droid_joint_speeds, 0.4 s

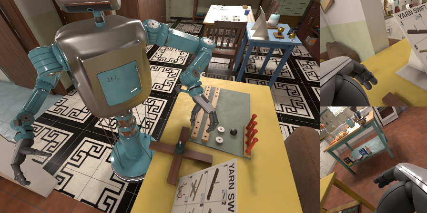R joints -52 6 47 129 76 -29 52, 243 -455 108, 83 44 -35, 35 -89 -30, 96, tips 15 -12 123, 21 106 124, 4 106 125. L joints 64 54 -76 122 24 -64 103, 513 165 153, 24 -41 -88, -94 -31 -11, 55, tips 15 -12 124, 21 -82 125, 4 -82 125. Torso joints 363. Base. Camera 759 -207 678, -60 41 -69, 59 81 -4

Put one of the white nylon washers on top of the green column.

[0.00, 0.00, 0.00, 0.00, 0.00, 0.00, 0.00, 0.00, 0.000, 0.000, 0.000, 0.000, 0.000, 0.000, 0.000, 0.000, 0.000, 0.29, 0.11, -0.14, -0.40, 0.65, 0.38, -1.13, 0.42, 0.000, 0.000, 0.000, 0.000, 0.000, 0.000, 0.000, 0.000, 0.000, 0.000, 0.000, 0.000, 0.000]
